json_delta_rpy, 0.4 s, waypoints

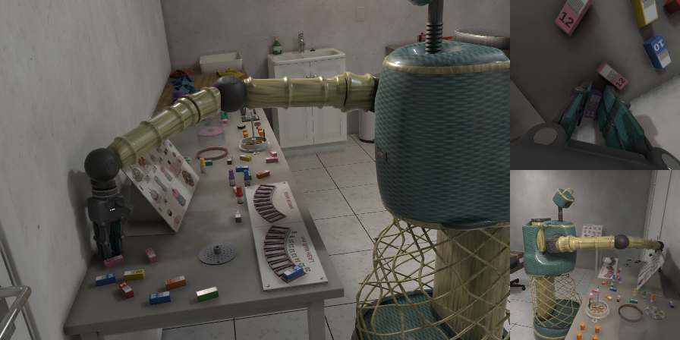R 995 24 827, 11 8 -99, 80 59 14, 23. Base. Camera 790 1151 1449, -17 -91 -38, -97 22 -9

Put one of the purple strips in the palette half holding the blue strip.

{"arm": {"position": {"x": -1.8, "y": 0.5, "z": 7.7}, "rotation": {"roll": 0.0, "pitch": 0.0, "yaw": -0.6}, "grip": 0.11}}
